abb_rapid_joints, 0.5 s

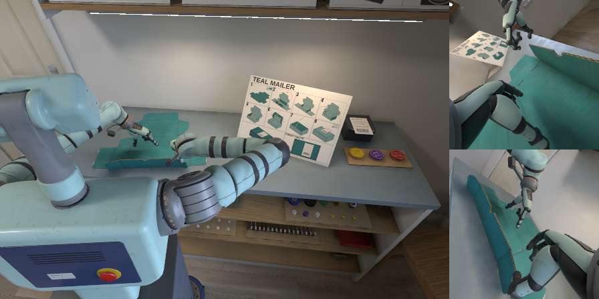R joints 57 64 -68 129 46 -66 83, 450 -135 71, 15 8 -98, 87 45 17, 31, tips 12 10 91, 13 70 91, 5 37 62. L joints 64 22 -43 59 109 -86 -32, 561 16 40, -1 0 -100, 1 100 0, 61, tips 13 11 103, 13 -88 104, 5 -37 63. Torso joints 279. Base. Camera -273 -303 820, 71 -3 -71, -5 -100 -1
T_ROB_R: MoveAbsJ [57.3,63.9,-68.3,128.6,46.0,-66.0,82.6], vmax, fine, tool0;
T_ROB_R: g_MoveTo 30.9;
T_ROB_R: Set_thumb [12.5,9.7,91.0];
T_ROB_R: Set_index [12.7,69.6,91.3];
T_ROB_R: Set_middle [5.3,36.8,62.2];
T_ROB_L: MoveAbsJ [64.0,22.1,-42.5,58.5,109.3,-85.9,-32.2], vmax, fine, tool0;
T_ROB_L: g_MoveTo 60.6;
T_ROB_L: Set_thumb [13.0,10.6,103.2];
T_ROB_L: Set_index [13.3,-88.2,104.2];
T_ROB_L: Set_middle [5.0,-36.9,62.7];
Set_torso [278.8];
Set_base [0.0,0.0,0.0];

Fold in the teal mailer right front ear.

T_ROB_R: MoveAbsJ [57.2,64.3,-68.2,128.4,46.0,-65.1,82.1], vmax, fine, tool0;
T_ROB_R: Set_thumb [12.9,9.2,90.5];
T_ROB_R: Set_index [12.6,69.6,91.2];
T_ROB_R: Set_middle [5.3,36.1,62.3];
T_ROB_L: MoveAbsJ [64.3,21.8,-42.6,57.9,109.2,-85.9,-32.4], vmax, fine, tool0;
T_ROB_L: g_MoveTo 60.8;
T_ROB_L: Set_thumb [12.5,10.3,103.5];
T_ROB_L: Set_index [13.2,-88.1,104.3];
T_ROB_L: Set_middle [5.4,-36.2,62.5];
Set_base [-0.2,1.2,-0.1];
